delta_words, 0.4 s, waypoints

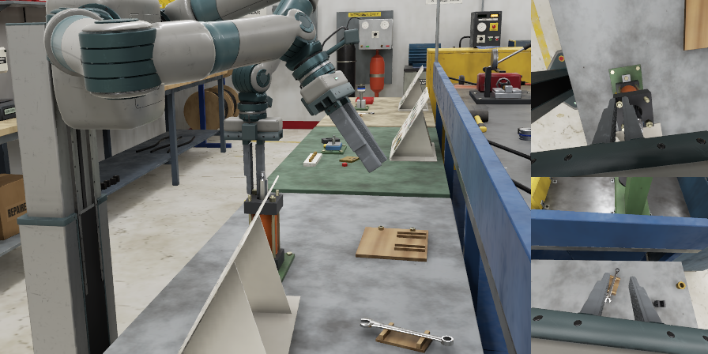R 180 228 1063, 54 82 -21, -36 0 -93, 38. L -34 372 1451, 0 100 0, 97 0 -23, 12. Base. Camera 561, -1 23 97, 100 3 0

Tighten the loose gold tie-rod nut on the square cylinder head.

R right 0 L down 1 cw 21 close 12 B500500500
